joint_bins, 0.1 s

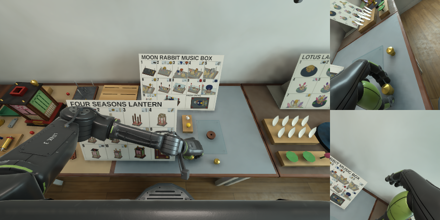R joints 116 48 -73 83 82 -98 32, 530 -291 571, -1 0 -100, 100 0 -1, 96, tips 15 -12 123, 21 106 124, 4 106 125, -13 107 122, -28 104 102. L joints 58 11 -109 100 29 -43 41, 293 -122 24, 0 -1 -100, -31 95 0, 26, tips 15 -25 124, 23 -67 126, 6 -65 126, -10 -41 66, -21 -39 60. Torso joints 475. Base. Head 0 55. Camera 96 -2 683, 57 0 -82, 0 -100 0

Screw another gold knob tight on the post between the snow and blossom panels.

128 128 128 128 128 128 128 255 128 128 128 128 128 128 128 128 128 128 128 128 128 128 128 128 128 128 128 128 128 128 46 128 127 128 128 130 128 128 129 128 128 128 128 128 128 128 128 128 128 128 128 128
